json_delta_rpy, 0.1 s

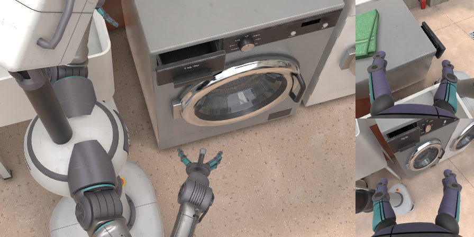R 286 -103 970, 30 73 -62, 92 -40 -2, 83, tips 0 -50 96, 8 49 97, -8 49 97. L 192 369 962, 80 -25 -54, -40 -90 -18, 83, tips 0 50 96, 8 -49 97, -8 -49 97. Camera 112 -553 2340, 10 37 -92, 96 -27 -1

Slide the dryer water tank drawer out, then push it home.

{"right": {"position": {"x": 0.0, "y": 0.0, "z": -2.5}}, "left": {"position": {"x": 0.1, "y": 0.0, "z": 0.7}}}
